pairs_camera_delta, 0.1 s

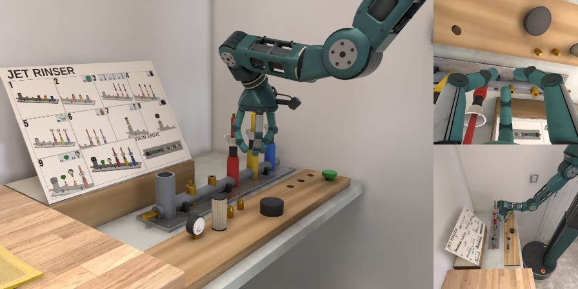R 92 9 1007, -6 98 21, -85 6 -53, 29, tips 0 -23 152, 20 11 152, -20 11 153. Base. Camera 382, 0 -97 -25

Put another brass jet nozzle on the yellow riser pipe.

position x=-21 y=+41 z=-34 rotation rx=+0.8 ry=-5.0 rz=-2.7 index index_x=+0 index_y=+0 index_z=+0 middle middle_x=+0 middle_y=+1 middle_z=+0
